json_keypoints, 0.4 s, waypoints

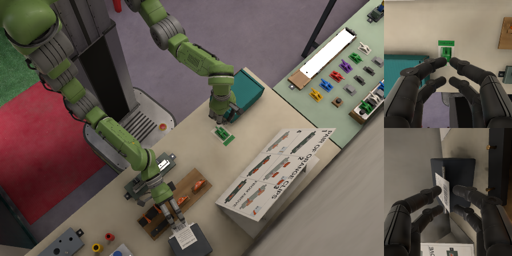R 634 -272 79, 88 -30 -37, -35 12 -93, 17, tips 18 -17 146, 18 16 146, -18 16 146, -18 -16 146. L 526 116 165, 17 -2 -99, -9 -100 0, 3, tips 19 9 147, 18 -10 147, -18 -10 147, -18 10 146. Base. Camera 774 -371 1364, -24 29 -93, 76 65 1
{"right": {"points": [528.2, -236.1, 124.0, 640.3, -273.7, 96.4, 627.4, -269.4, 62.4], "thumb": [18.3, -17.1, 145.7], "index": [18.4, 15.5, 145.8], "middle": [-18.4, 15.9, 145.9], "ring": [-18.4, -16.0, 145.7]}, "left": {"points": [505.2, 118.6, 283.4, 524.6, 104.6, 165.3, 526.8, 127.6, 165.2], "thumb": [18.5, 9.3, 146.7], "index": [18.4, -9.8, 147.1], "middle": [-18.4, -10.1, 146.6], "ring": [-18.4, 9.5, 146.5]}, "base": [0.0, 0.0, 0.000]}

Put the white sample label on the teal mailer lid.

{"right": {"points": [537.7, -238.8, 121.8, 650.3, -276.6, 95.6, 636.1, -271.8, 58.3], "thumb": [18.3, -17.7, 146.1], "index": [18.4, 17.4, 146.7], "middle": [-18.4, 18.1, 146.2], "ring": [-18.4, -18.1, 146.0]}, "left": {"points": [505.2, 118.4, 283.4, 524.6, 104.5, 165.2, 526.8, 127.6, 165.1], "thumb": [18.5, 9.2, 146.7], "index": [18.4, -9.7, 147.4], "middle": [-18.4, -10.4, 146.6], "ring": [-18.4, 9.7, 146.5]}, "base": [-0.1, 0.0, 0.000]}
